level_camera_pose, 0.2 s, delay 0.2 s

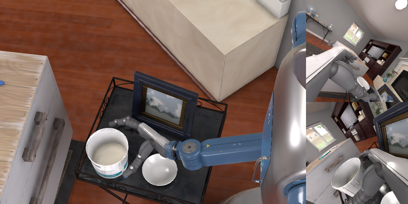R -176 1626 822, -90 37 -24, -26 0 97, 136, tips 22 -34 164, 30 167 164, 6 168 165, -18 167 162, -40 162 135. L -103 1421 479, 0 17 98, 96 26 -5, 136, tips 21 15 175, 30 -148 177, 6 -149 178, -18 -150 173, -40 -147 146. Camera 2186, -3 85 53, 100 3 0
R456906455410537476474500597136t500500500i500500500m500500500r500500500l500500500 L474855370500517598596526495136t500500500i500500500m500500500r500500500l500500500

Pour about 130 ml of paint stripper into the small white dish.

R449910454411538476474500597136t500506503i500497502m500498501r500498501
